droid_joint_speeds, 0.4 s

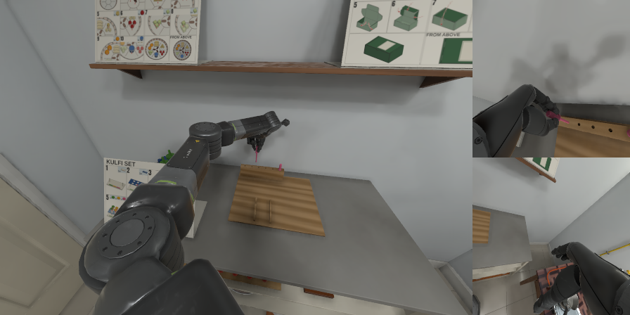R joints 126 49 -63 103 96 -116 55, 352 -234 587, 0 0 -100, 100 0 0, 96, tips 15 -12 123, 21 106 124, 4 106 125, -13 107 122, -28 104 102. L joints 88 48 -92 52 54 -80 84, 591 547 205, 1 0 -100, -26 -97 -1, 5, tips 14 -35 125, 24 -54 127, 6 -57 126, -9 -41 64, -22 -39 58. Torso joints 391. Base. Head 50 35. Camera 49 68 660, 52 63 -58, 77 -64 0

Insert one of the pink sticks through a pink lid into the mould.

[0.01, -0.01, 0.00, -0.03, 0.00, -0.01, -0.02, 0.00, 0.000, 0.000, 0.000, 0.000, 0.000, 0.000, 0.000, 0.000, 0.000, 0.000, 0.000, 0.000, 0.000, 0.000, 0.000, 0.16, 0.58, -0.02, 0.40, 0.03, 0.00, -0.23, 1.00, 0.000, 0.000, 0.000, 0.000, 0.000, 0.000, 0.000, 0.000, 0.000, 0.000, 0.000, 0.000, 0.000, 0.000, 0.000, -0.009, 0.000, 0.000, 0.000, 0.00, 0.00]
